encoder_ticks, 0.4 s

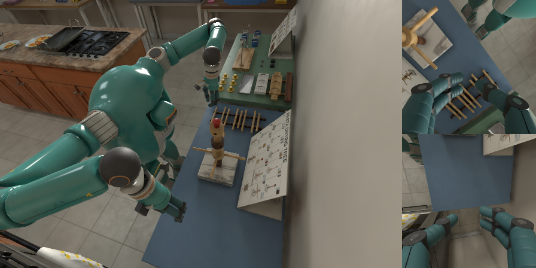R joints 133 109 -102 116 109 -92 33, 368 -400 380, 18 1 -98, 98 0 18, 34, tips 0 -26 146, 12 25 146, -12 25 147. L joints 97 68 -64 128 -68 93 -139, 312 155 290, -9 -1 -100, -74 67 6, 18, tips 0 18 146, 12 -17 146, -12 -17 147. Torso joints 478. Base. Camera 549 -513 902, -27 58 -77, 95 31 -10
3558,3283,884,3370,3285,1007,2421,34,0,-26,146,12,25,146,-12,25,147,3151,2824,1315,3509,1275,3102,470,18,0,18,146,12,-17,146,-12,-17,147,478,0,0,2048

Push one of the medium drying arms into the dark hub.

3556,3281,883,3370,3284,1008,2421,33,0,-26,146,12,24,146,-12,24,147,2988,2967,1263,3519,1205,3026,503,18,0,18,146,12,-17,146,-12,-16,146,478,0,0,2048
